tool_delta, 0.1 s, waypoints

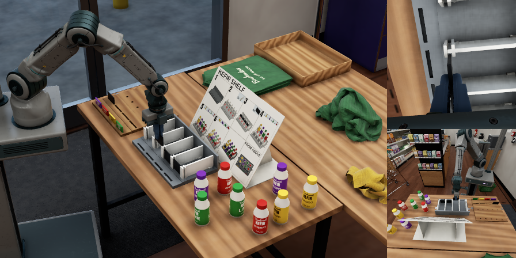R -137 1354 1878, 0 100 0, 86 0 52, 4. Base. Camera 1438, 0 58 82, 100 0 0

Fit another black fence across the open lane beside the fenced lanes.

R500500523500500499496 B500500500
